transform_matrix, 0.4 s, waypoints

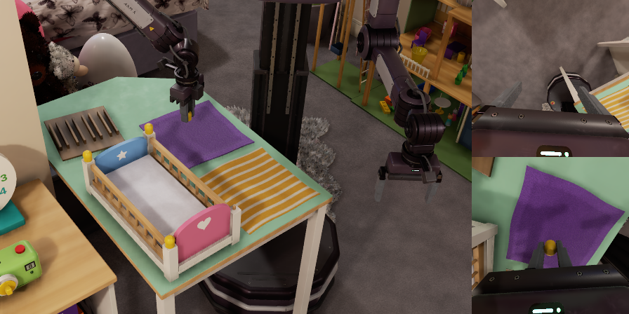R 49 -274 824, 0 0 -100, -88 48 0, 22. L 450 264 909, 0 -1 -100, 0 -100 1, 110. Base. Camera 1531 -169 1964, -75 2 -66, 0 100 4
right matrix: -0.481 -0.877 0.000 0.049 -0.877 0.481 0.003 -0.274 -0.002 0.002 -1.000 0.824; gripper: 0.022
left matrix: 1.000 -0.002 -0.002 0.450 -0.002 -1.000 -0.008 0.264 -0.002 0.008 -1.000 0.909; gripper: 0.110
base: 0.000 0.000 0.000

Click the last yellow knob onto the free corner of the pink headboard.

right matrix: -0.162 -0.987 0.004 0.188 -0.987 0.162 0.004 -0.226 -0.004 -0.003 -1.000 0.858; gripper: 0.000
left matrix: 1.000 -0.002 -0.001 0.450 -0.002 -1.000 -0.009 0.264 -0.001 0.009 -1.000 0.909
